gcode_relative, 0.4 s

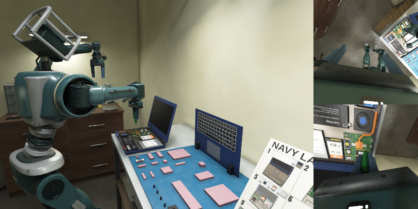R 567 -30 120, 0 1 -100, 17 99 1, 17. L 472 250 406, 0 0 -100, 0 -100 0, 110. Base. Camera -335 -930 490, 77 60 -21, 62 -79 -1

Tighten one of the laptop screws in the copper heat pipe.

T1 G91 G1 X-0.4 Y0.0 Z-4.3 A-0.1 B-0.3 C31.7 S0.5
